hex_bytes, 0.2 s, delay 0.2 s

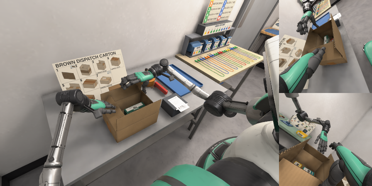R 5 502 566, -47 82 -31, -69 -57 -46, 96, tips 15 -37 106, 21 129 107, 4 130 108, -12 131 104, -31 125 83. L -148 536 396, -7 99 -9, -52 -11 -85, 28, tips 55 -104 74, 27 -144 97, 4 -151 105, -17 -145 97, -39 -123 85. Base. Camera 692, 5 66 75, 100 -7 0

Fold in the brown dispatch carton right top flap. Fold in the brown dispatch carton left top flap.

7F980D8B48008008000007F580281180080080080080080080080080080080080082978A8C5800800800B058008008008008008007FC813819800800800800800800800800800
